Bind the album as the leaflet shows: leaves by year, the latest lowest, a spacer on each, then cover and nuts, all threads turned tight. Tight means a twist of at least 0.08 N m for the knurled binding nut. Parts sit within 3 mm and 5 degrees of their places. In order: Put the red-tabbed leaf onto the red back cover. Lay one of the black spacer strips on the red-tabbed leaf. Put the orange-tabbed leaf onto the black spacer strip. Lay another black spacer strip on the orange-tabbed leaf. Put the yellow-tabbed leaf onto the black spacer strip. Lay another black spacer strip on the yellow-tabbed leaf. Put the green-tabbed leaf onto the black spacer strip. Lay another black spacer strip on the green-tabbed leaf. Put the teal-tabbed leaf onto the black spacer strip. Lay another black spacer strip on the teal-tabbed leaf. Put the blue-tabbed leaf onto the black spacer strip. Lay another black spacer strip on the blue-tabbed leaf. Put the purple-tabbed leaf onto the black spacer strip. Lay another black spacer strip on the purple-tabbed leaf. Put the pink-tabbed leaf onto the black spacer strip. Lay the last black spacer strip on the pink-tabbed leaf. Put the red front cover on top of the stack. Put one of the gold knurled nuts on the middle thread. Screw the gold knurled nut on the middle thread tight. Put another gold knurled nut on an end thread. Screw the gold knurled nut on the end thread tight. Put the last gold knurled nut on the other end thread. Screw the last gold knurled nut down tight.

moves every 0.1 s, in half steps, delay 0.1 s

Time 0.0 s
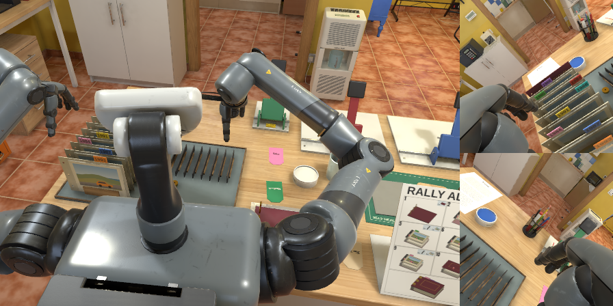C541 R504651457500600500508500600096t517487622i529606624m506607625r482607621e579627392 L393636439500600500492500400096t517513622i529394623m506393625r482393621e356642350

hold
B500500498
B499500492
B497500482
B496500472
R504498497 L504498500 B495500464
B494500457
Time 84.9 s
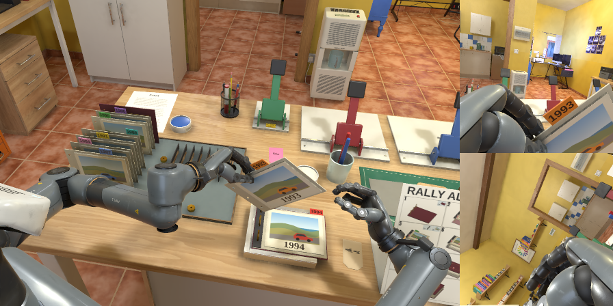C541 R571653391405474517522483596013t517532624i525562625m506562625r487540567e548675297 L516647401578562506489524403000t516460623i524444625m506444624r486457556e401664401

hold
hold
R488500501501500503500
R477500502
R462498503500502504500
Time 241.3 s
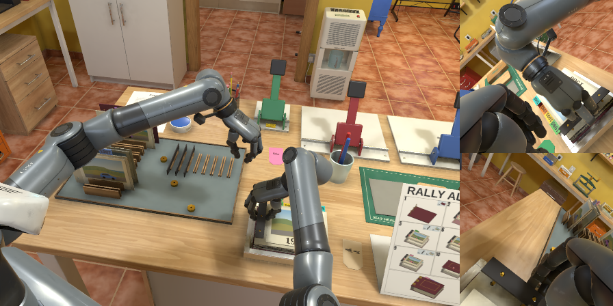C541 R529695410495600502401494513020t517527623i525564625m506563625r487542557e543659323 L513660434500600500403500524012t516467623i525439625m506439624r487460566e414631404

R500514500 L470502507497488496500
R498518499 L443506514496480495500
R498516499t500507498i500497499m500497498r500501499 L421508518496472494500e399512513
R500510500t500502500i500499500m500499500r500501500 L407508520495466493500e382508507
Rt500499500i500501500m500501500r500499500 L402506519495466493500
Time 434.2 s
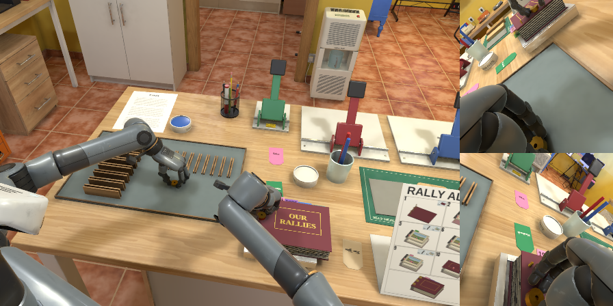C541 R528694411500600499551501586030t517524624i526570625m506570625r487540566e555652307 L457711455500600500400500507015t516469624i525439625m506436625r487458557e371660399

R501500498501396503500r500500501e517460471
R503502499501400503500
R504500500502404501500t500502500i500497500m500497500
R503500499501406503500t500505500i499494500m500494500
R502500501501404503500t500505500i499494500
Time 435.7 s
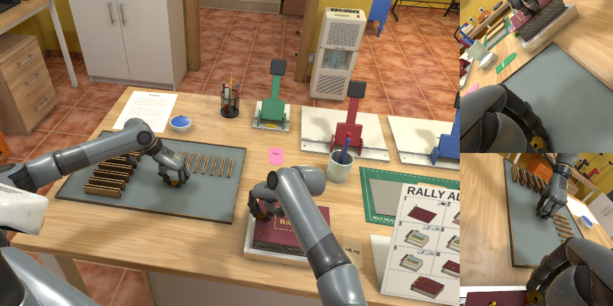C541 R529694410501600500433501575016t517529624i525560625m506563625r487540564e557645306 L457711455500600500400500507015t516469624i525439625m506436625r487458557e371660399

R499502502501590498500t502515496i499492497m500491497r500500497
R497502501501592498500t504516495m500490496r500500497
R497500501501594498500
R496500503500596500500t507516496r500501498
R499500502500578500500t504509498i500497499m500494498r500500499
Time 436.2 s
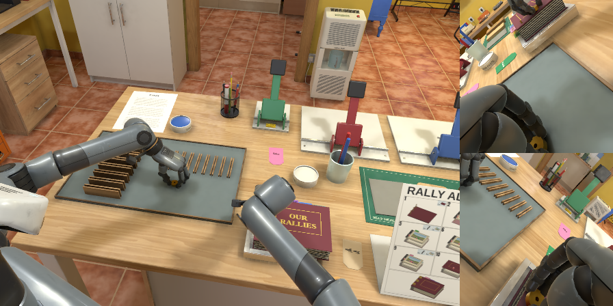C541 R528694410500600499512501599015t513530623i525559624m506565625r487540559e558645301 L458711455500600500400500507015t516469624i525439625m506436625r487458557e371660399

R500500500501542498500t497498501i500502501m500498500r500500501
Rt497496500i500504501m500499500
Ri500505501m500499499
Rt499496500i500504500m500500499
Rt499496500i500503500m500501499
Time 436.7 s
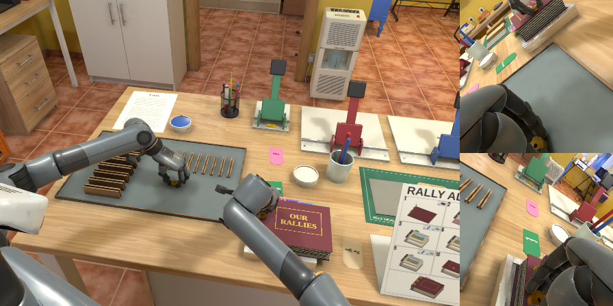C541 R528693411500600501547499588018t514529623i525560625m506567626r487540559e556648306 L457711455500600500400500507015t516469624i525439625m506436625r487458557e371660399

Rt501494500i501510500m500505499r500500503
Rt502496500r500500505
Rt503498500i501506500m500502499r500500505
Rm500499500r500500504
hold
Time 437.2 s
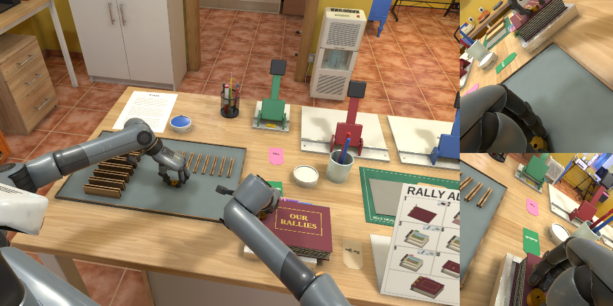C541 R528694410500600500547500588031t515523623i526570625m506572624r487540564e556648306 L458711455500600500400500507015t516469624i525439625m506436625r487458557e371660399

hold
R500494500t501500500m500499500r500500501 L501488498
R500488500 L508472493
R501476498 L530454477t502487496i500505498r500499499
R500466496500502500500 L551450457501502498500t502489497i500504499m500508497
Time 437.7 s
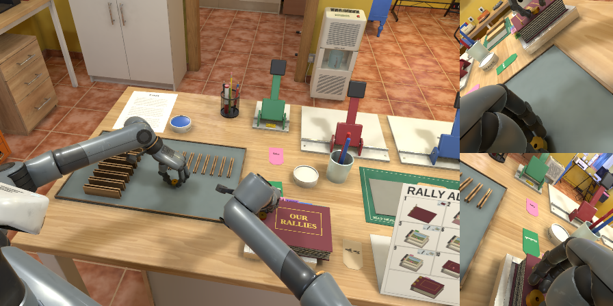C541 R528693411500600500547500588030t517523623i526570625m506570625r487540567e556648306 L458708455500600500400500507015t516469624i525439625m506436625r487458557e371659399

R504452488500504500500 L569462441
R509442478500506500500 L579478433498502499500e527498509
R515442458499508502500e516466465 L583488430498504499500
R522446439498508499500e518460451 L582490432
R527456426498506499500 L582486428499504497500
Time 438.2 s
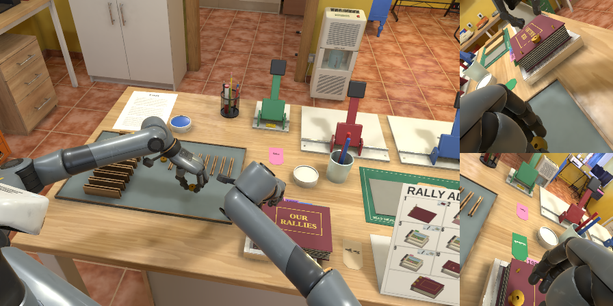C541 R530680405500600500551500586030t517523623i526570625m506570625r487540567e558642302 L477700440500600499400501509015t517469624i525438625m506436625r486457556e377658402

R529466418500506500500 L580484427
R530474416 L579480430500504500500
R527480422497504501500 L579476430503504499500
R521488441 L577472429503504499500
R512492463 L576468431
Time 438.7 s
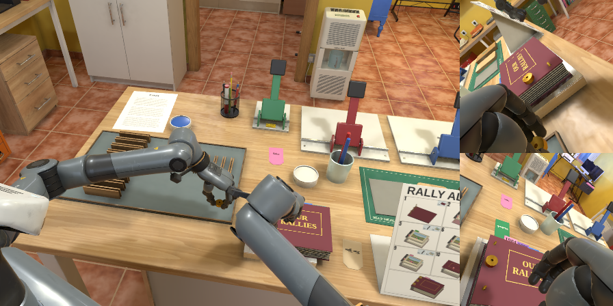C541 R537671384500600500555500583030t517523623i526570625m506570625r487540567e562633280 L499695421501600499401501512015t517469624i525438625m506436625r486457556e391659403

R506496483 L576466436502502501500
L575466437502502501500e571478498
L569472441503502499500t500489497
L560486450503502499500t500488496i500505498
L542506463
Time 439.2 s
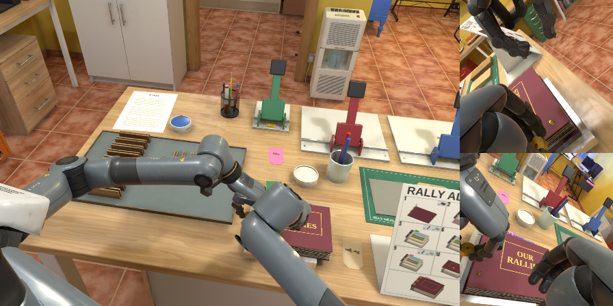C541 R539670379500600499555500583030t517523623i526570625m506570625r487540567e561630274 L519687403500600500401500514016t517469624i525438625m506436625r486457556e410655403

L524522479t500488497
L511524492i500504499
L501518498
L499508497t501488497
hold
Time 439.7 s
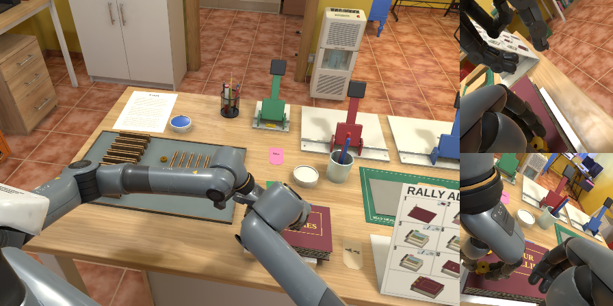C541 R539670379500600499555501583030t517523623i526570625m506570625r487540567e561630274 L526691398500600500401500515016t516469624i525439625m506436625r486457556e416657400

hold
hold
L498498499
L499498497
L499500497
L499504497
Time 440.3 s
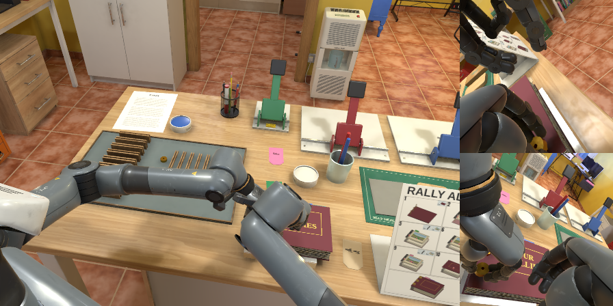C541 R539670379500600499555501583030t517523623i526570625m506570625r487540567e561630274 L526691397500600500401500515016t516469624i525439625m506436625r486457556e415657400

L500508500
L500508500
L500506500
L500508500
Lt502487496m500509496
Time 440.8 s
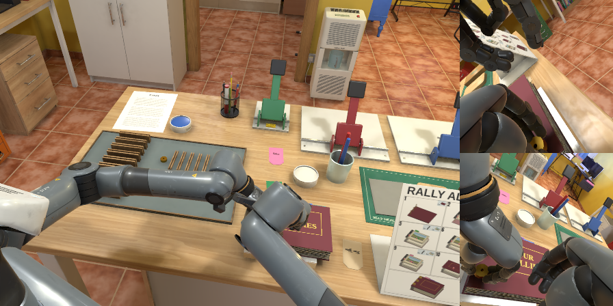C541 R539670379500600499555501583030t517523623i526570625m506570625r487540567e561630274 L526693397500600500401500515016t516469624i525439625m506436625r486457556e415658400

Lt502488497
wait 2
Rt500497500i500503500m500503500 Lt501494499i500502500m500504499
Lt500500499i500501500m500501500
Lt500501500i500499500m500499500
Lt500501500i500498500m500499500
L498500499t500502500i500497500m500498500
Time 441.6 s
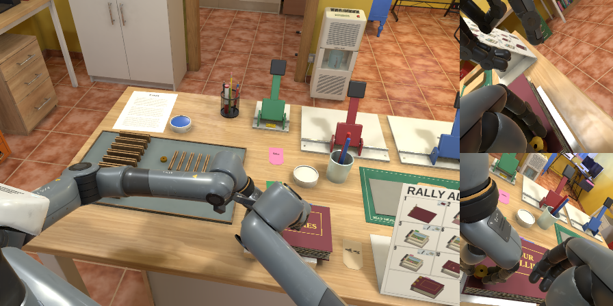C541 R539670379500600499555501583036t517521623i526573625m506573625r487540567e561630274 L526693397500600500401500515018t516471624i525438625m506434625r486457556e415658400

Lt500502500i500497500m500497500
Lt500508500i501492500m500491499r500502504
Lt501508500i501492500r500503506
Lm500496500r500502507
Li500497500r500501506
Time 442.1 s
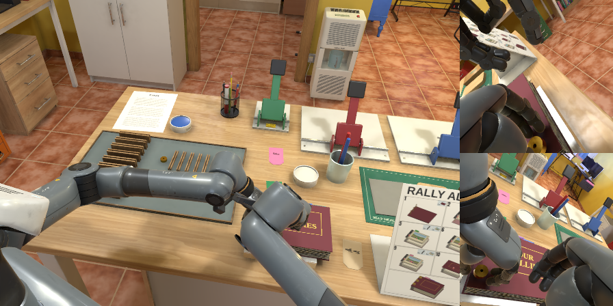C541 R539670379500600499555501583036t517520623i526573625m506573625r487540567e561630274 L526693397500600500401500515035t516478624i526429625m506426624r487460561e415658400

Lm500501500r500500504
Lm500501500r500500503
hold
hold
L499492502
L495478504500498500500
